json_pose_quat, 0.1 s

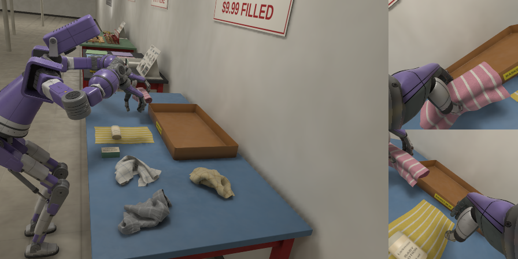R 480 -232 171, -2 7 -100, 99 10 -1, 39, tips 15 20 124, 21 74 126, 4 74 125, -13 74 122. L 589 70 162, 26 -5 -97, -96 5 -26, 49, tips 16 -14 124, 21 -79 125, 4 -78 125, -13 -78 122. Base. Camera 177 -1712 694, 37 85 -37, 93 -36 12
{"right": {"position": [0.480, -0.232, 0.171], "rotation": [0.029, -0.669, -0.742, -0.020], "gripper": 0.039, "thumb": [0.015, 0.020, 0.124], "index": [0.021, 0.074, 0.126], "middle": [0.004, 0.074, 0.125], "ring": [-0.013, 0.074, 0.122]}, "left": {"position": [0.589, 0.070, 0.162], "rotation": [0.077, -0.681, 0.720, -0.107], "gripper": 0.049, "thumb": [0.016, -0.014, 0.124], "index": [0.021, -0.079, 0.125], "middle": [0.004, -0.078, 0.125], "ring": [-0.013, -0.078, 0.122]}, "base": [0.000, 0.000, 0.000]}

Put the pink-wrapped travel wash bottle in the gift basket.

{"right": {"ring": [-0.013, 0.074, 0.121]}, "left": {"gripper": 0.034, "thumb": [0.017, -0.033, 0.121], "index": [0.021, -0.069, 0.124], "middle": [0.004, -0.074, 0.124], "ring": [-0.012, -0.075, 0.121]}, "base": [0.009, -0.001, 0.000]}
